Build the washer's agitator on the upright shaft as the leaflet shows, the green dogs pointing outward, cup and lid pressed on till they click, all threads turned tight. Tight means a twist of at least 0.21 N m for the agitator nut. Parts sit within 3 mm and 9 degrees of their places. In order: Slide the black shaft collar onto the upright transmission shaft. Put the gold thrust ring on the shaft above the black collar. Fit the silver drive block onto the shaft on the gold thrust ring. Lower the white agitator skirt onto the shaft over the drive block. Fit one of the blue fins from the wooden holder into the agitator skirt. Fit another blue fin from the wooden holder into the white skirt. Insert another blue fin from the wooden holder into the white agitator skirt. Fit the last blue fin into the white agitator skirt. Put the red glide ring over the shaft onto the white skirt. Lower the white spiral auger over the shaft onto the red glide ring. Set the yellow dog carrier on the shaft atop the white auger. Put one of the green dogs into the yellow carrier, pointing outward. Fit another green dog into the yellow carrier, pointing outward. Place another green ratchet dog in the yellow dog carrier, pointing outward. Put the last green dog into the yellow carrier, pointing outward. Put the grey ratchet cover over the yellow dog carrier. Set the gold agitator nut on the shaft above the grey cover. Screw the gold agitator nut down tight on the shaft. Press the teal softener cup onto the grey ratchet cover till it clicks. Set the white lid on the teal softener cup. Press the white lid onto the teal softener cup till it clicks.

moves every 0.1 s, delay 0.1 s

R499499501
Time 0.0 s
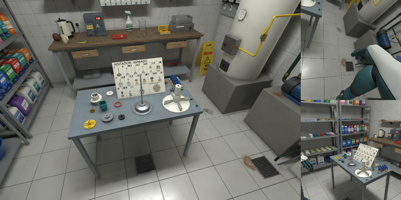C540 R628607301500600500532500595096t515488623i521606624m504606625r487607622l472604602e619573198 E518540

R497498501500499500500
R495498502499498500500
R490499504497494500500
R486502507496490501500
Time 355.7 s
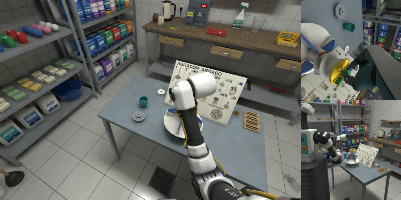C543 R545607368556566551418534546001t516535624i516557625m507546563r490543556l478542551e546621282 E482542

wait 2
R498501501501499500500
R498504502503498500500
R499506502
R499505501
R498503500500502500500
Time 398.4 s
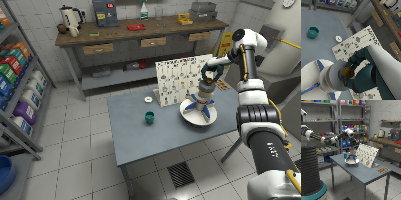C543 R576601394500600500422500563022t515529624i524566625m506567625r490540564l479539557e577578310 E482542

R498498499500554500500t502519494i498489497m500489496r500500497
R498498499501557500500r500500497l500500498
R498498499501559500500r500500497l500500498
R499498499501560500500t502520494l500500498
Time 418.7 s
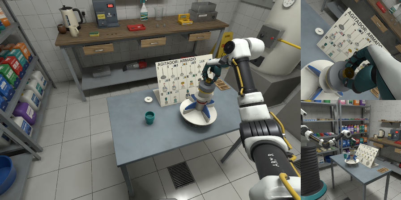C543 R575601394500600499459501591021t515528624i524564625m506565626r490540564l479539557e580589302 E482542

R499498500500559500500t503522493m500489495r500500497
R499498500500558500500r500500497l500500498
R499498499500558500500r500500497l500500498
R499498499500558500500
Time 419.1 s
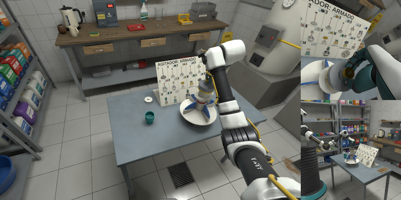C543 R575601394499600500533500594021t515528625i523564626m506564625r490540560l479540554e567597304 E482542

R499498499499559499500
R499498500499558499500r500501498l500501499
R499498500499556499500
R499498499500549499500
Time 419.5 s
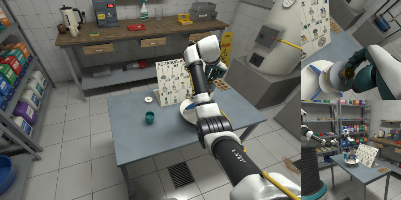C543 R575601394499600500585501553021t514528625i523564626m506565625r491540558l479540553e549592312 E482542

R499498499500541499500r499502499l500501499
R499498499500534500500
R499498499499530501500
R499498499499520501500
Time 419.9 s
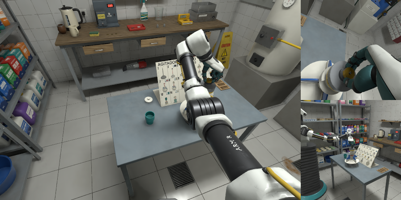C543 R575602394500600501600500495021t513528624i523563626m506565625r490542556l478541551e541577320 E482542

hold
R499498498500502500500
hold
hold
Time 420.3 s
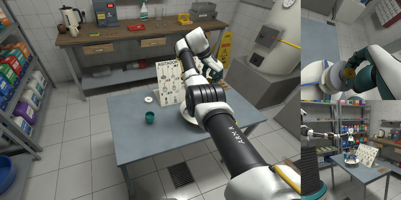C543 R575602394500600500596500472021t513529624i523563626m506565625r490542556l478542551e539568322 E482542

hold
R499498499500497501500t503511497i499495498m500494498
R499498499500492500500t499500500i500499500m500499500
R499498499500482500500t500498500i500502500m500502500
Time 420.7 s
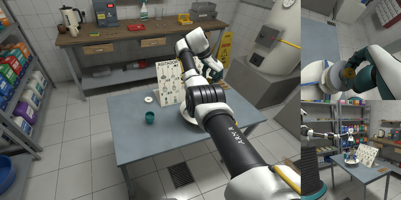C543 R575602394500600500596500473021t513528624i523564626m506565625r490542556l478542551e539569322 E482542

R499498499500472500500t500496500i500504500m500504500
R499498498500461500500t501495500i500507500m500505500r500499502l500499501
R499498497500454500500i500505500m500505500r500497503l500499504
R500498497500448500500t501499500m500501500r500499506l500499503
